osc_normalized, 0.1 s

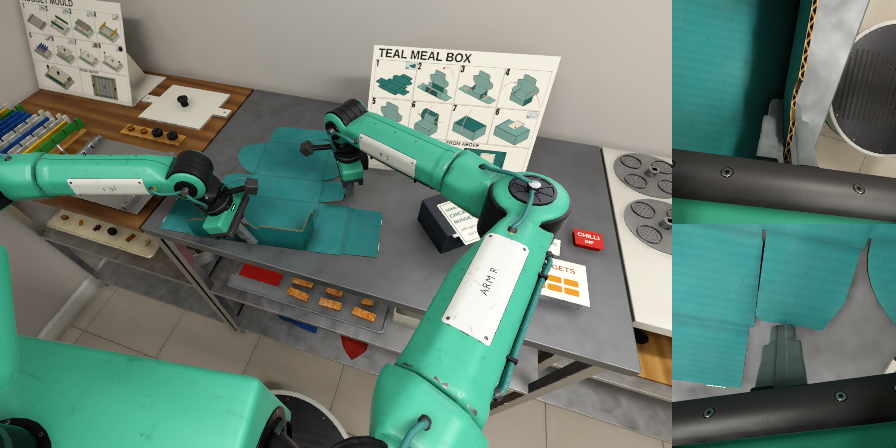R 666 -151 891, 0 -1 -100, 94 34 0, 0. L 496 51 886, 1 -34 -94, -100 0 -1, 3. Base. Camera 103 -235 1521, 58 13 -80, 17 -99 -3

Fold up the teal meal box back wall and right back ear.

[-0.002, 0.016, 0.020, 0.036, -0.006, -0.007, 1.00, 0.000, 0.000, 0.000, 0.000, 0.000, 0.000, 1.00, 0.000, 0.000, 0.000]
